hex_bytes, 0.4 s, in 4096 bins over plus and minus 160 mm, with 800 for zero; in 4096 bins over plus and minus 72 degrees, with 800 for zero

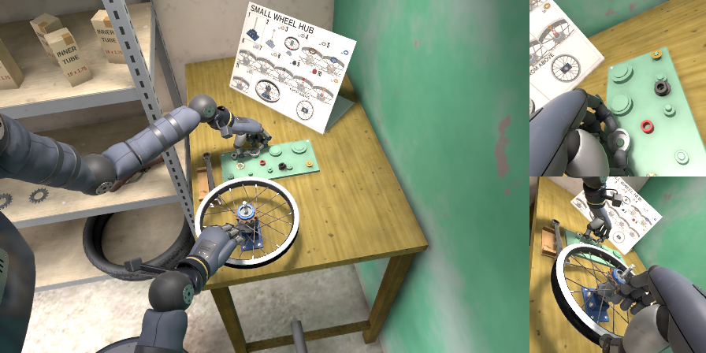R -149 782 435, 13 94 32, 36 -34 87, 40, tips 15 20 124, 21 75 125, 4 74 126, -12 75 122, -27 77 109. L -85 876 805, 10 98 -14, -88 3 -47, 15, tips 17 -25 106, 18 -65 107, 6 -44 73, -10 -41 65, -21 -39 58. Base. Camera 897, -5 77 63, 100 6 0

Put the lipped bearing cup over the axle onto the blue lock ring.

8008008008008008009478008008008008008008008008008008008008008008008077FF802800800800FFF8007DA7FF7FC8107FE8007FF7E88017FA7E87FD8007F3800800800
